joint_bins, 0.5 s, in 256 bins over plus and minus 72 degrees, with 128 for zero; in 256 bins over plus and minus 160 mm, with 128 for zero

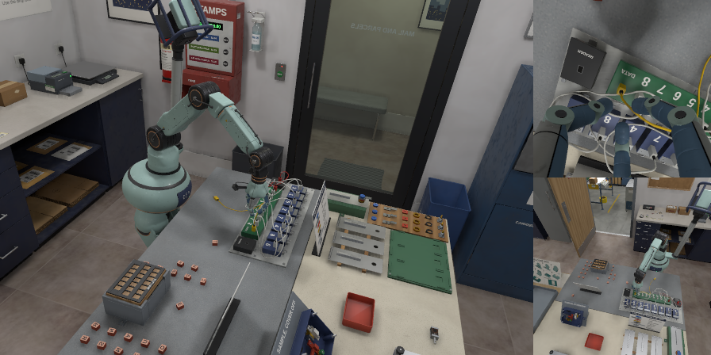R joints 21 34 86 0 57 -105, 513 -204 1021, -4 -2 -100, 9 100 -3, 26, tips 0 -21 146, 18 11 147, -19 11 147. Torso joints 315. Base. Camera 877 -1496 2023, -21 82 -53, 95 29 8

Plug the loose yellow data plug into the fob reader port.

117 127 126 116 162 194 48 128 128 128 128 128 128 128 128 128 128 128 128 128
